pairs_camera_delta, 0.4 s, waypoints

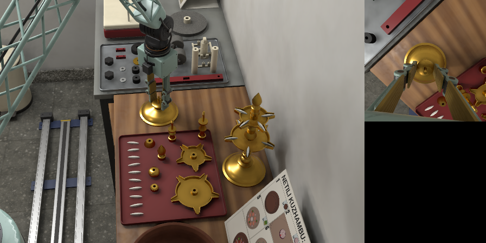R -88 -82 1724, -2 68 73, 75 50 -44, 50. Camera 1283, 2 -68 -74

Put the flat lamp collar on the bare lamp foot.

position x=-1 y=+2 z=+2 rotation rx=+0.1 ry=+0.1 rz=+0.0 grip=+14
